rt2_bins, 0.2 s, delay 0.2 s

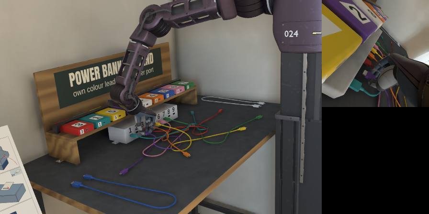R 145 -543 875, -3 0 -100, -99 10 3, 11, tips 13 27 104, 21 50 106, 6 51 105, -9 35 47, -18 35 43. Base. Camera 1058 238 1322, -76 -58 -29, -59 81 -9

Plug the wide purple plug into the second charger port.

0 128 122 128 128 128 128 255 128 128 128 128 128 128 128 128 128 128 128 128 128 128 128 128 128 128
